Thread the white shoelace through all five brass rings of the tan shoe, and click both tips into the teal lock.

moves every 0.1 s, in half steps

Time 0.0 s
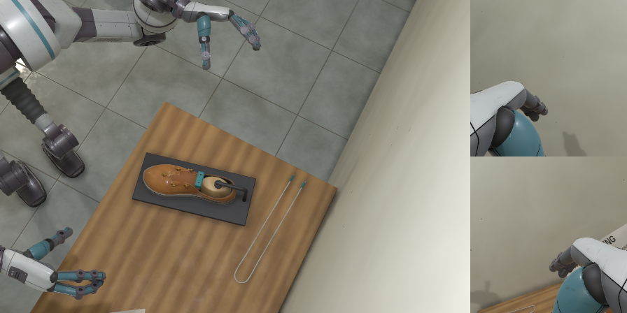C570 R432825304570558541561480423119t521486652i530630654m506630655e322902296 L517827437540538416408511461119t521513652i530370654m506370654e449916514

hold
Ri499500500m500498500
Ri497500500m500476498
Ri494500500m501446482
Ri493500499m502434454
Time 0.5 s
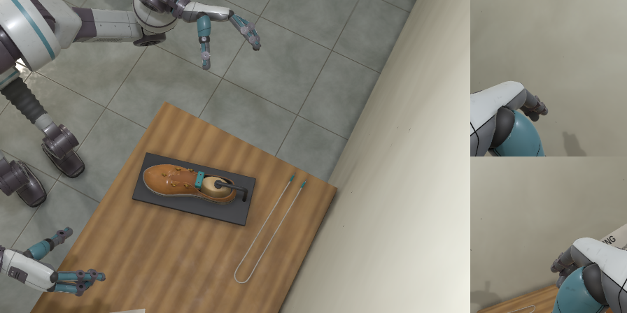C570 R432825304570558541561480423101t521486652i525629653m506587644e322902296 L516827437540538416408511461119t521513652i530370654m506370654e449916514

Rm502453449
Rm502481464
Rm501495486
Rm500498492
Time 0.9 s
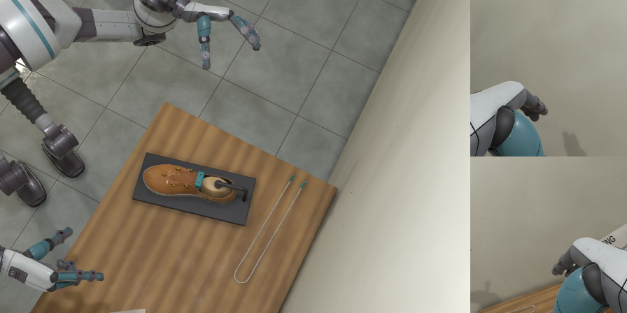C570 R432825304570558541561480423083t521486652i522626654m508554598e322902296 L516827437540538416408511461119t521513652i530370654m506370654e449916514

Rm500500494
Li499500500m500502500
Li497500500m500524498
Li494500500m500554482
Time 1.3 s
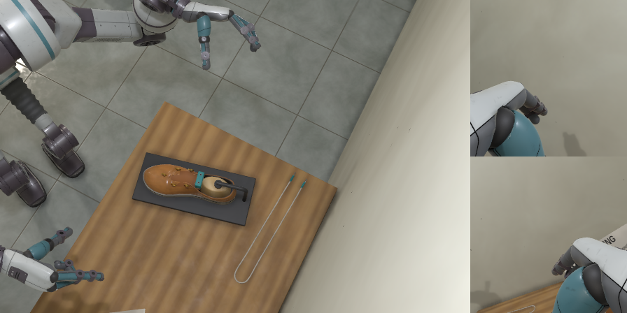C570 R432825304570558541561480423084t521486652i522626654m508555593e322902296 L516827437540538416408511461115t521514652i528371654m506387653e449916514

Li493500499m502566454
Lm503547449
Lm502519464
Lm501505486
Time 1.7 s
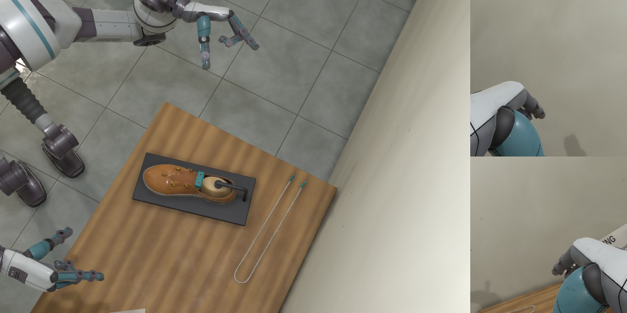C570 R432825304570558541561480423084t521486652i522626654m508555593e322902296 L516827437540538416408511461084t521514652i522374654m508445599e449916514

Lm500502492
Lm500500494
R500496500 L500496500
R498484501e495482498 L498486501e502490490
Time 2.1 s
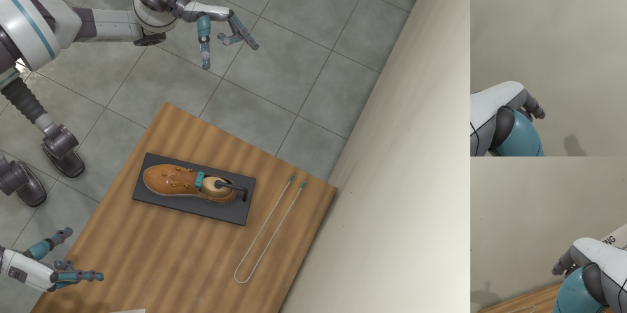C570 R432825304570558541561480423084t521486652i522626654m508555593e322902296 L516826437540538416408511461083t521514652i522374654m508445593e449916514

R498470501e488466498 L498472501e503480486
R498456501e487452499 L499458503e501468482
R498450501e488446498 L499448503e507458486
R500440500499500498500e494438496 L501440502e514448487
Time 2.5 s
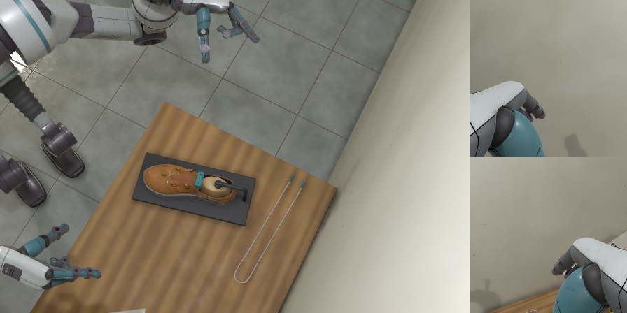C570 R431816304570558541561480423084t521486652i522625654m508555593e320893295 L516817438540537416408511462083t521514652i522374654m508445593e450909511

R500442500e494440496 L500444500500500500500e513450490
R500448500e495446498 L500450500e507456491
R500454500e494452500 L500454500e502460490
R500456500e494452502 L500454500e502458490
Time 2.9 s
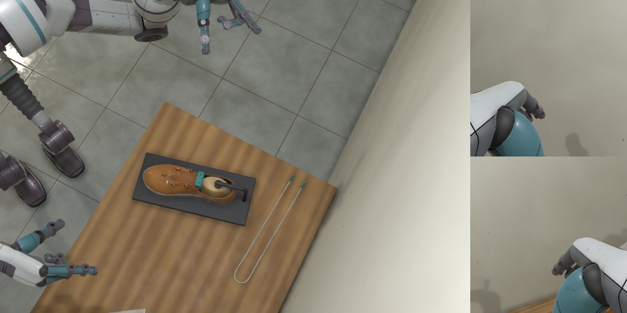C570 R431805304571557541561479424084t521486652i522625654m508555593e319881295 L516807438540537416408511462083t521514652i522374654m508445593e452900509

R500456500e494452502 L500454500e502458490
R500456500e494452500 L500456500e501460491
R500454500e494452500 L500456500e500460489
R500454500e494450500 L500454500e502460488
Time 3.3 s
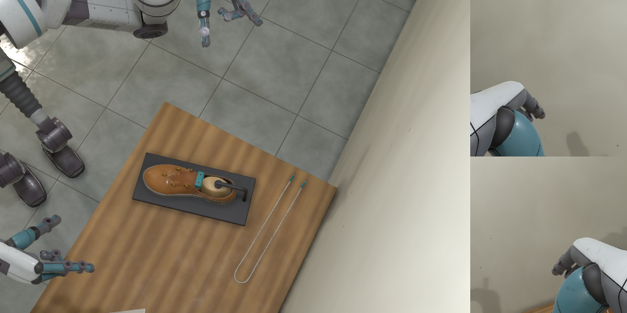C570 R431796304571557541561479424084t521486652i522625654m508555593e318872295 L516798438540537416408511462083t521514652i522374654m508445593e453891507

R500454500e494450502 L500454500e501458487
R499454498e494450500 L502454499e503458486
R499456498e492452501 L501456497e500460485
R500462500e489454505 L499460498e495464483
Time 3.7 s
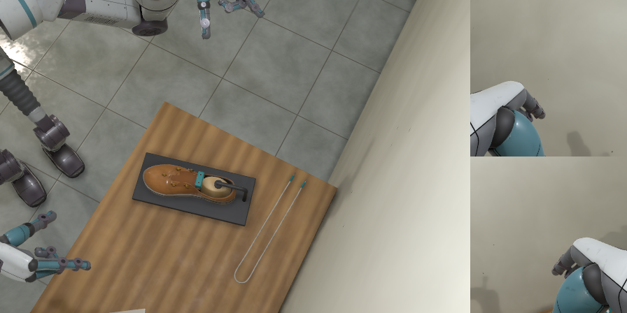C570 R431787304571557541561479424084t521486652i522625654m508555593e316862295 L516788437540537416408511462083t521514652i522374654m508445593e453883504

R502474499e484462509 L500472500e485474480
R502490499501500502500e488478507 L502488499e488488481
R501500497e494492502 Le495498487
hold
